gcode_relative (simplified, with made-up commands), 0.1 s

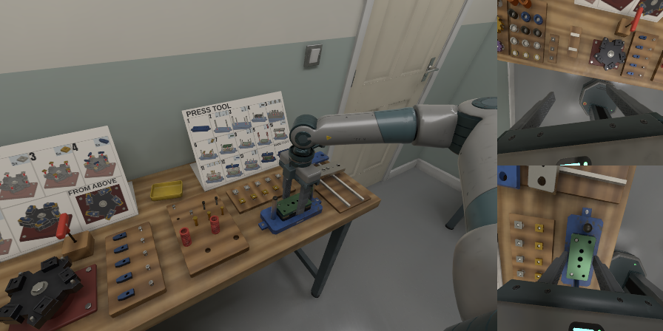R 551 -369 876, 0 0 -100, -100 -9 0, 64. L 391 401 1125, 0 0 -100, 41 -91 0, 128. Base. Camera 134 -34 1419, 73 -31 -61, -39 -92 0

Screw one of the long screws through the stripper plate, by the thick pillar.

T1 G91 G1 X0.4 Y0.8 Z10.3 A0.0 B0.0 C0.0 S63.1
